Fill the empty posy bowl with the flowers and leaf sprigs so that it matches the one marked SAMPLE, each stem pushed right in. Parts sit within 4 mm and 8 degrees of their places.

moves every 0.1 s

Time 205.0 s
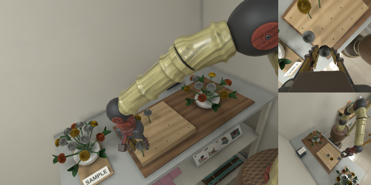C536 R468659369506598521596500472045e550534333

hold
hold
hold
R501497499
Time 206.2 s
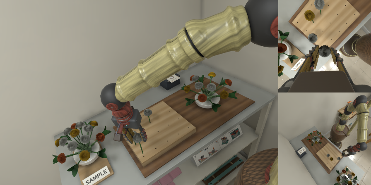C536 R468645369506598521596500472043e556530331

R501493500
R501496500
hold
hold
R505496502
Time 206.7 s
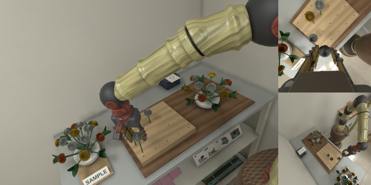C536 R468644369506598521596500472043e556530331

R511494506
R521491513500500501500
R530489519
R538485525501501502500
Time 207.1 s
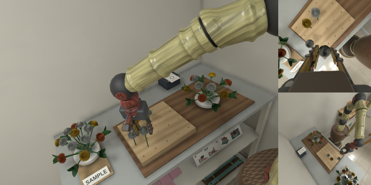C536 R475641374505598520596501472043e563528331

R544483528502502502500
R547483528503503503500
R548483527503503504500
R548483527503503504500
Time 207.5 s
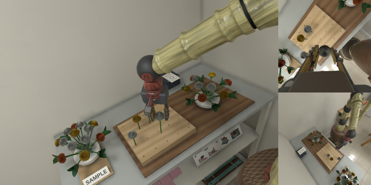C536 R496634386500597523595508469043e581523329

R549483528503504504500
R549484528503504504500
R548484528503504505500
R548484528503504505500
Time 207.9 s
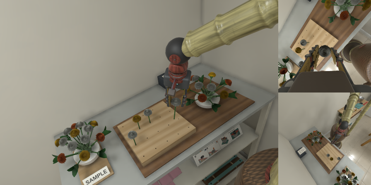C536 R514628396494596526592515465043e597521321

R549483528504504505500
R549484528504503504500
R549484528503503504500
R548484528503504505500
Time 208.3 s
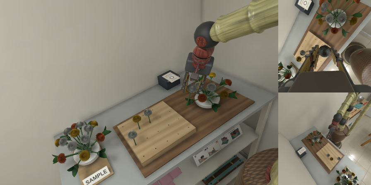C536 R536622409487594531589525461043e606521311

R548484529503504505500
R549484529503504504500
R549485528503504504500
R549486529503504505500
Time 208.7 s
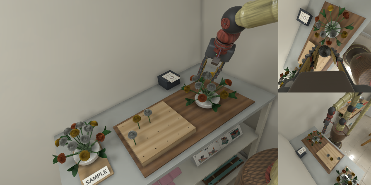C536 R556616420481592535584533458043e607522303

R549487529502504505500
R550491530502504504500
R549498530502504504500
R544507527502503504500
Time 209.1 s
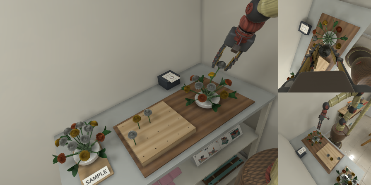C536 R574613431476590538580540455043e601521305

R536517522502502503500
R525530517
R515539514501502501500
R504542511
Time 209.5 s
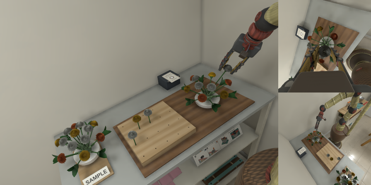C536 R585627439474588540577544453043e599522315

R497537509
R493526506
R494516503
R497507500
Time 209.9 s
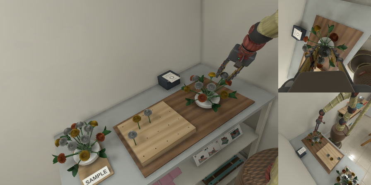C536 R583637442474588540577544453043e600523323

hold
hold
hold
hold
hold
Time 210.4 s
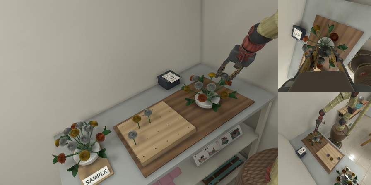C536 R583638442474588540577544453043e600523323

R500501501
R499505502
R498507502
R497507501
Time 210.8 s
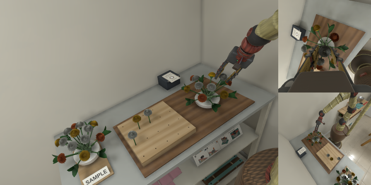C536 R582640442474588540577544453043e600523325

R497506501
R498505501
R499502500
hold
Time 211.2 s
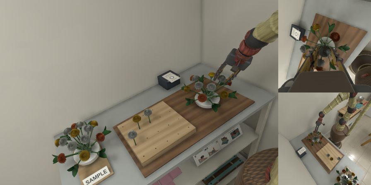C536 R581643443474588540577544453043e600524327

R501498499
hold
hold
R500501500
R498504501
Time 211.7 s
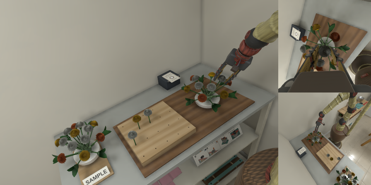C536 R581642443474588540577544453043e600524327

R497507501
R497508501
R497507501
R498505500
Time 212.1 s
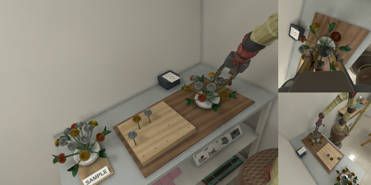C536 R580646444474588540577544453043e599525330

R499501500
hold
hold
R500500500500500500511
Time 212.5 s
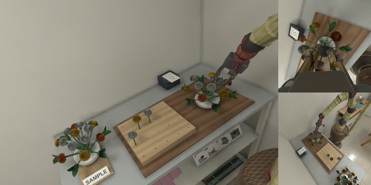C536 R579647444474588540577544453043e599525331

hold
hold
hold
hold
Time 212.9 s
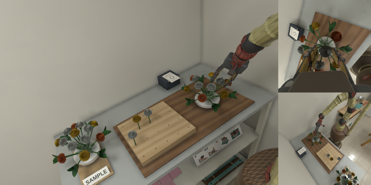C536 R579647444474588540577543453053e599525331

R502497498
R502495497
R503491496
R504484493
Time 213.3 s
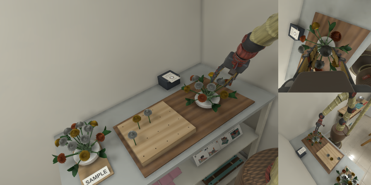C536 R579646444474588540577544453055e599525329

R505476488
R498473485
R486475484
R472482482500500498500
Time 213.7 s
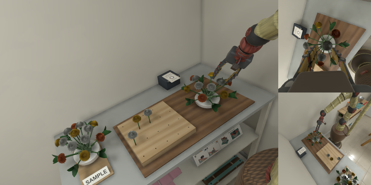C536 R578636438474588541577544454055e599523320

R460488479499500497500
R452493477499500496500
R450497475499500494500
R449501475500500494500
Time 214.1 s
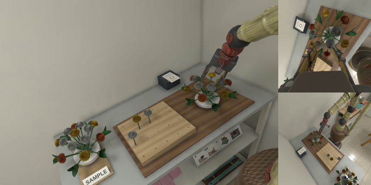C536 R559633430481590540580538453055e601521315

R449503475499500494500
R450505474499501494500
R450505474499501494500
R450505475499500494500
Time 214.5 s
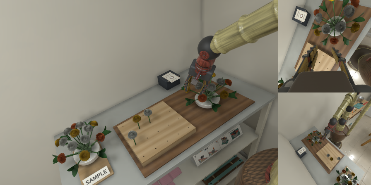C536 R537635421491591540582529451055e600521320

R450505475498500494500
R450506475498500494500
R450506475499501494500
R450506475499501494500
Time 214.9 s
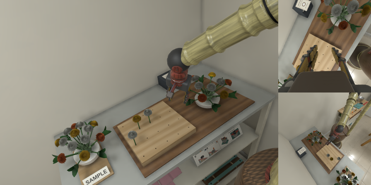C536 R516638411501592539585520450055e588522328

R450505475499500494500
R451505475498500493500
R451505475498500493500
R450505475499501494500
